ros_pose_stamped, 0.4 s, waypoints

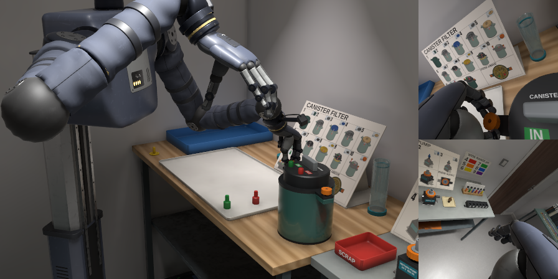R 449 -278 1361, 0 0 -100, 100 0 0, 96, tips 15 -12 123, 21 106 124, 4 106 125, -13 107 122, -28 104 102. L 458 335 1037, 0 0 -100, -39 -92 0, 22, tips 14 -26 124, 24 -63 126, 7 -64 125, -10 -40 66, -21 -39 59. Base. Camera 667 -1116 1578, -29 91 -31, 95 31 -1
right_pose: {position: {x: 0.4486, y: -0.2778, z: 1.3613}, orientation: {x: -0.707, y: -0.707, z: 0.000, w: 0.000}}
right_gripper: {position: 0.0960}
right_thumb: {thumb_x: 0.0149, thumb_y: -0.0120, thumb_z: 0.1231}
right_index: {index_x: 0.0211, index_y: 0.1056, index_z: 0.1242}
right_middle: {middle_x: 0.0039, middle_y: 0.1063, middle_z: 0.1253}
right_ring: {ring_x: -0.0125, ring_y: 0.1067, ring_z: 0.1216}
right_little: {little_x: -0.0281, little_y: 0.1044, little_z: 0.1022}
left_pose: {position: {x: 0.4581, y: 0.3354, z: 1.0369}, orientation: {x: -0.980, y: 0.198, z: -0.001, w: 0.001}}
left_gripper: {position: 0.0223}
left_thumb: {thumb_x: 0.0141, thumb_y: -0.0262, thumb_z: 0.1243}
left_index: {index_x: 0.0237, index_y: -0.0632, index_z: 0.1257}
left_middle: {middle_x: 0.0066, middle_y: -0.0639, middle_z: 0.1255}
left_ring: {ring_x: -0.0096, ring_y: -0.0400, ring_z: 0.0659}
left_little: {little_x: -0.0214, little_y: -0.0394, little_z: 0.0594}
base: {forward: 0.0000, left: 0.0000, turn_left: 0.000}

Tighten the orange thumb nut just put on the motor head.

right_pose: {position: {x: 0.4479, y: -0.2782, z: 1.3615}, orientation: {x: -0.707, y: -0.707, z: 0.000, w: 0.000}}
left_pose: {position: {x: 0.4583, y: 0.3353, z: 1.0371}, orientation: {x: -0.946, y: 0.325, z: 0.000, w: 0.002}}
left_gripper: {position: 0.0056}
left_thumb: {thumb_x: 0.0159, thumb_y: -0.0404, thumb_z: 0.1210}
left_index: {index_x: 0.0229, index_y: -0.0573, index_z: 0.1236}
left_middle: {middle_x: 0.0059, middle_y: -0.0597, middle_z: 0.1230}
left_ring: {ring_x: -0.0095, ring_y: -0.0400, ring_z: 0.0604}
left_little: {little_x: -0.0204, little_y: -0.0399, little_z: 0.0560}
